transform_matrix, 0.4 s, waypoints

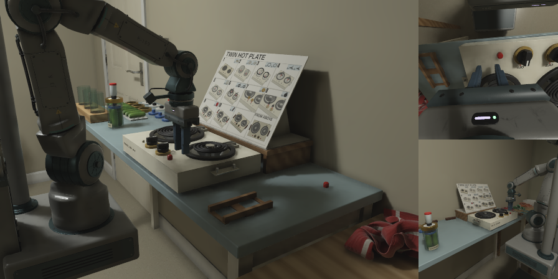R 326 -69 106, -1 0 -100, -4 100 0, 30. Base. Camera -83 -899 412, 49 82 -29, 86 -51 0
matrix: -0.999 -0.036 -0.007 0.326 -0.036 0.999 0.002 -0.069 0.007 0.002 -1.000 0.106; gripper: 0.030
base: 0.000 0.000 0.000

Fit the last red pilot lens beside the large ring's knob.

matrix: -0.999 -0.037 -0.006 0.438 -0.037 0.999 -0.002 -0.189 0.006 -0.002 -1.000 0.107
